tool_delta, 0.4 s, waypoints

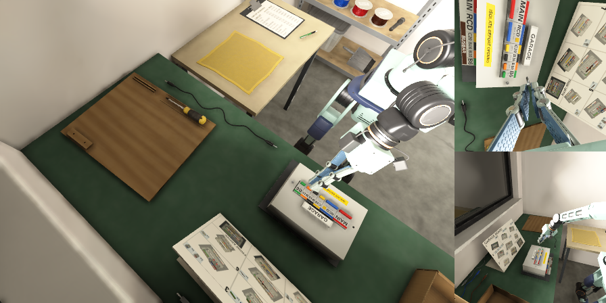R 276 555 171, -38 88 -28, -14 -35 -93, 7. Base. Camera 755, 5 91 42, 100 -6 0

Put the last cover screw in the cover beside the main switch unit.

R619540500523459491493 B500500500
